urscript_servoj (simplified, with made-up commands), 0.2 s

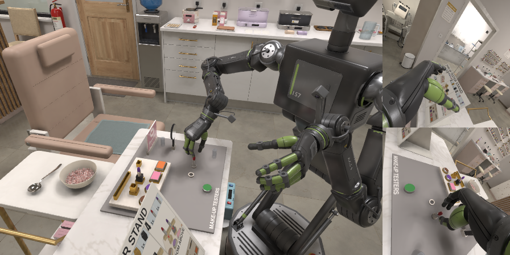R joints 30 65 -57 132 23 -67 64, 397 -230 91, 5 0 -100, 100 8 5, 26, tips 15 27 124, 24 67 125, 6 67 125, -10 40 66, -21 39 60. L joints 24 14 -17 139 -10 -81 95, 506 151 379, 79 -54 -29, -60 -78 -17, 96, tips 15 12 123, 21 -106 124, 4 -106 125, -13 -107 122, -28 -104 102. Torso joints 450. Base. Camera 860 415 738, -47 -69 -56, -84 55 2
right: servoj([0.5235, 1.1316, -0.9936, 2.2988, 0.3947, -1.1642, 1.1131])
right: rq_move(187)
right: set_thumb([0.015, 0.027, 0.124])
right: set_index([0.024, 0.067, 0.125])
right: set_middle([0.006, 0.067, 0.125])
right: set_ring([-0.010, 0.040, 0.066])
right: set_little([-0.021, 0.039, 0.060])
left: servoj([0.4163, 0.2434, -0.3011, 2.4314, -0.1730, -1.4087, 1.6537])
left: rq_move(0)
left: set_thumb([0.015, 0.012, 0.123])
left: set_index([0.021, -0.106, 0.124])
left: set_middle([0.004, -0.106, 0.125])
left: set_ring([-0.013, -0.107, 0.122])
left: set_little([-0.028, -0.104, 0.102])
set_torso([0.450])
set_base([0.000, 0.000, 0.0000])

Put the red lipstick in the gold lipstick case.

right: servoj([0.5209, 1.1288, -0.9957, 2.2944, 0.3927, -1.1610, 1.1119])
right: set_thumb([0.016, 0.027, 0.124])
right: set_index([0.024, 0.066, 0.125])
left: servoj([0.4161, 0.2432, -0.3013, 2.4333, -0.1736, -1.4098, 1.6535])
set_base([0.000, 0.000, -0.0002])
